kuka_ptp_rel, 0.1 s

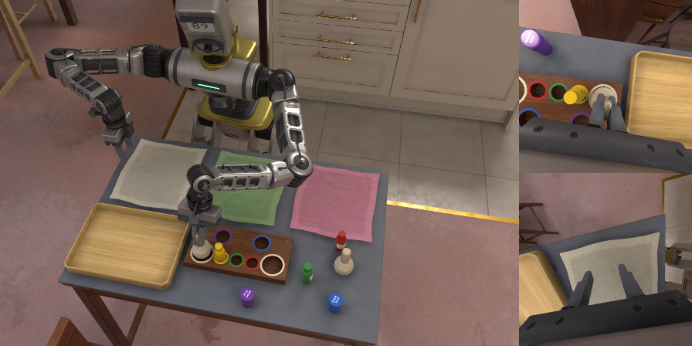R joints 108 62 -95 129 -77 93 -29, 331 -219 116, 0 0 -100, -99 -11 0, 46. L joints 76 28 -63 87 59 -97 50, 566 140 100, 35 0 -94, 1 -100 0, 7. Torso joints 306. Base. Camera 1197 575 1300, -59 -23 -77, -32 95 -3

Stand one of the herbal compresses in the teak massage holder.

L: PTP_REL {A1 -0.18, A2 0.02, A3 -0.06, A4 0.04, A5 -0.12, A6 0.16, A7 0.03}
L: GRIP(7.2)
